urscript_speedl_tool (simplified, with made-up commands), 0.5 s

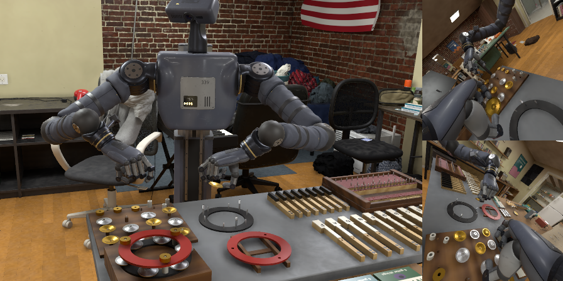R -193 449 1141, 22 97 1, 90 -20 -39, 34, tips 15 13 109, 15 80 111, 6 44 74, -10 40 66, -21 39 60. L 24 462 1163, -25 97 -6, 97 25 1, 22, tips 17 -21 107, 17 -72 107, 6 -44 66, -10 -42 59, -22 -41 53. Base. Camera 584, 1 27 96, 100 -3 0

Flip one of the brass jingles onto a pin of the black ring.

right: speedl(in_tool([0.003, -0.051, 0.037, 0.36, -0.20, 0.07]), a=5)
right: rq_move(165)
right: set_thumb([0.000, 0.000, 0.000])
right: set_index([0.000, 0.000, 0.000])
right: set_middle([0.000, 0.000, 0.000])
right: set_ring([0.000, 0.000, 0.000])
right: set_little([0.000, 0.000, 0.000])
left: speedl(in_tool([0.034, -0.020, 0.120, -0.45, 0.04, -0.18]), a=5)
left: rq_move(236)
left: set_thumb([0.000, 0.000, 0.000])
left: set_index([0.000, 0.000, 0.000])
left: set_middle([0.000, 0.000, 0.000])
left: set_ring([0.000, 0.000, 0.000])
left: set_little([0.000, 0.000, 0.000])
set_base([0.000, 0.000, 0.000])
